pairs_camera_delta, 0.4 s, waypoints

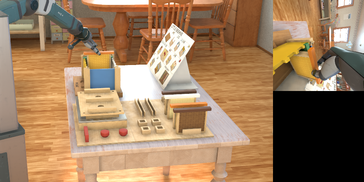R -200 -204 2170, 62 66 43, -20 -40 89, 7, tips 16 31 124, 16 61 126, 7 44 64. Base. Camera 804, 2 -93 -37

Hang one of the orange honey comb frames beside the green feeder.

position x=-1 y=+22 z=+11 rotation rx=+0.3 ry=+0.2 rz=-0.2 grip=-7 thumb thumb_x=+0 thumb_y=+12 thumb_z=-3 index index_x=+2 index_y=-12 index_z=-4 middle middle_x=+0 middle_y=+0 middle_z=+0 | base forward=+0 left=+0 turn_left=+0.1
